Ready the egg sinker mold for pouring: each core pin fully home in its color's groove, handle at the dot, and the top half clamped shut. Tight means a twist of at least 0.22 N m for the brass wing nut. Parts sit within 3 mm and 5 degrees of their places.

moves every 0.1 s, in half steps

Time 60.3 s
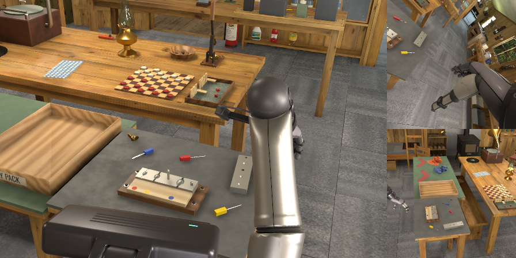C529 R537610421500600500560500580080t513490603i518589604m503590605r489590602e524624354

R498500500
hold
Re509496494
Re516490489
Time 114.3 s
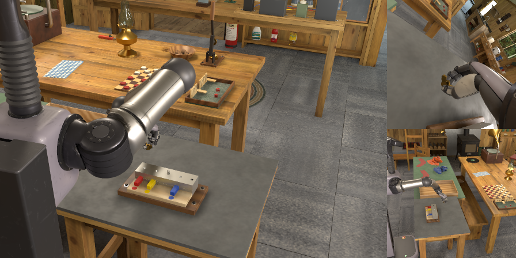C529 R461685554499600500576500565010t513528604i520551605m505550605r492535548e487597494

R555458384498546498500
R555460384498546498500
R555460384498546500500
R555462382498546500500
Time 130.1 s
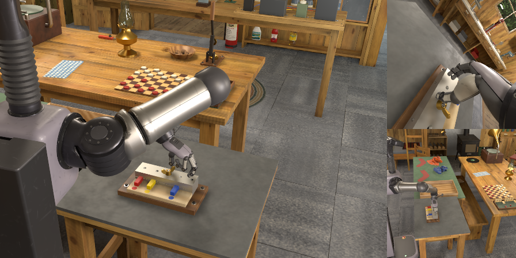C529 R491682515500600502591501458046t515509604i520568605m505568605r492534556e507595475

R494500509494496499500t488528493
R492494513t489528493
R490484510t491525493
R493466503t493521494
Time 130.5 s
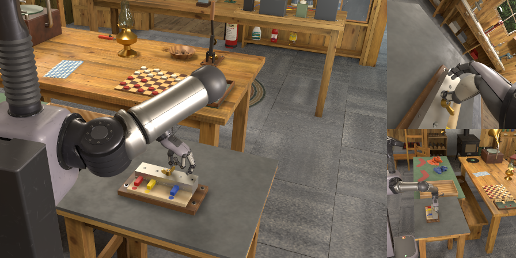C529 R490682518500600500591500459038t508517604i520568605m505568605r492534556e505595478

R494446497t495516495i500502500m501502500
R497424493498500500500t494505498i500508500m501508500
R497408493t497506498i500501500m500501500
R496402499t506477504i500507500m500507500
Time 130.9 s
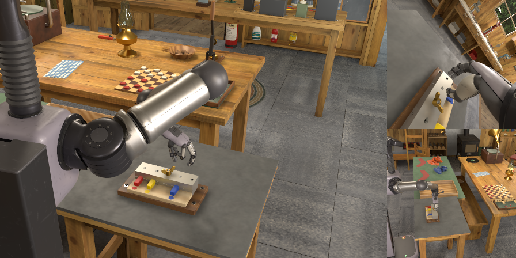C529 R489672517500600500591500459032t502528601i520573605m506573605r492534556e505590475

R496406501t509471504i500508500m500508500
R496420501t509473503
R498436500
R498460498
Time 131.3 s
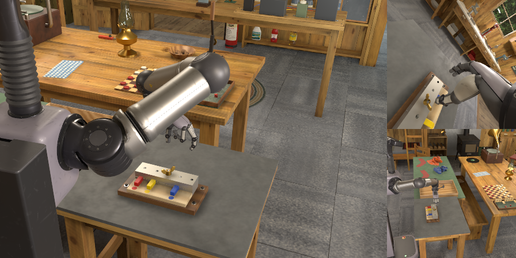C529 R489659518500600499591500459065t511502605i520580605m505580606r492534556e505584471

hold
hold
hold
hold
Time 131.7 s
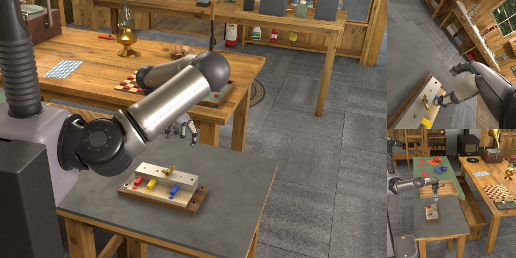C529 R489656518500600499591500459069t512498605i520580605m505581605r492534556e505584470

hold
hold
hold
hold
